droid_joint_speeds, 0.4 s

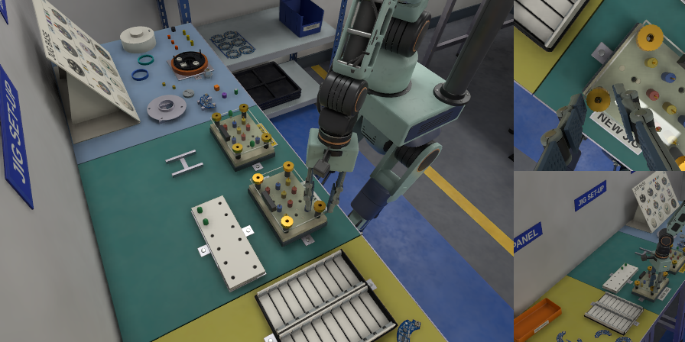R joints -23 20 5 132 4 20 -28, 365 194 86, 9 11 -99, 79 -62 0, 37. Torso joints 352. Base. Camera 724 527 756, -32 -56 -77, -87 49 0

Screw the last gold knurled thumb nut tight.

[0.49, 0.14, 0.50, -0.21, -0.32, 0.34, -1.57, 0.73, 0.001, 0.000, 0.000, 0.000]
